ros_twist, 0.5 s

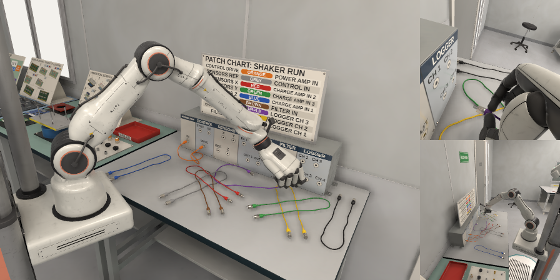R 762 -232 68, 34 5 -94, 15 -99 1, 0, tips 25 54 154, 26 81 156, 9 64 88, -14 61 79, -31 60 72. Base. Camera -87 -875 705, 54 74 -41, 82 -58 3

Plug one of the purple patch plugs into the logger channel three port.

twist: {linear: {x: 0.046, y: -0.052, z: -0.046}, angular: {x: -0.03, y: -0.03, z: 0.28}}
gripper: {position: 0.000}
thumb: {thumb_x: 0.000, thumb_y: 0.000, thumb_z: 0.000}
index: {index_x: 0.000, index_y: 0.000, index_z: 0.000}
middle: {middle_x: 0.000, middle_y: 0.000, middle_z: 0.000}
ring: {ring_x: 0.000, ring_y: 0.000, ring_z: 0.000}
little: {little_x: 0.000, little_y: 0.000, little_z: 0.000}
cmd_vel: {linear: {x: 0.000, y: 0.000}, angular: {z: 0.000}}
